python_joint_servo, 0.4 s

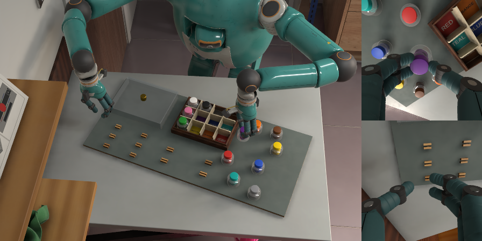R joints 104 55 -61 76 93 -97 -48, 596 -179 146, -1 8 -100, -5 100 8, 21, tips 0 -20 145, 12 19 146, -12 18 146. L joints 89 86 -54 118 -82 93 -76, 441 284 129, 0 0 -100, -66 -75 0, 19, tips 0 17 145, 12 -18 146, -12 -19 146. Torso joints 408. Base. Camera 1479 630 1577, -53 -30 -79, -45 89 -3
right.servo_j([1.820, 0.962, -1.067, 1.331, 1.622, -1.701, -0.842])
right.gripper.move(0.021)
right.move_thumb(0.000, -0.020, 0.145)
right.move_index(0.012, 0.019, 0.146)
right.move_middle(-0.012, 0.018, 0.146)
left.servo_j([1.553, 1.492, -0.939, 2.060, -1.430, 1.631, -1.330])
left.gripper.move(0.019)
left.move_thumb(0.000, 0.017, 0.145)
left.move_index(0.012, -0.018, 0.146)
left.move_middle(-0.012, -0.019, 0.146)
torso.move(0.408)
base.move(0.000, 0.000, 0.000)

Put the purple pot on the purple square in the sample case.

right.servo_j([1.818, 0.963, -1.067, 1.332, 1.622, -1.700, -0.842])
right.gripper.move(0.022)
right.move_thumb(0.000, -0.021, 0.145)
right.move_middle(-0.012, 0.019, 0.146)
left.servo_j([1.649, 1.247, -0.959, 2.145, -1.453, 1.698, -1.005])
left.gripper.move(0.004)
left.move_thumb(0.000, 0.008, 0.142)
left.move_index(0.012, -0.010, 0.144)
left.move_middle(-0.012, -0.012, 0.144)
